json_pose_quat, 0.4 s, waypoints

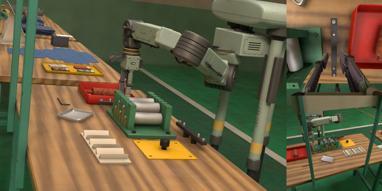R 554 -140 75, 0 0 -100, -7 -100 0, 34. Base. Camera 1220 1562 474, -39 -90 -22, -92 37 13
{"arm": {"position": [0.554, -0.140, 0.075], "rotation": [0.000, 0.999, -0.034, 0.000], "gripper": 0.034}, "base": [0.000, 0.000, 0.000]}

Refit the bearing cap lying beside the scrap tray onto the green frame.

{"arm": {"position": [0.554, -0.139, 0.040]}}
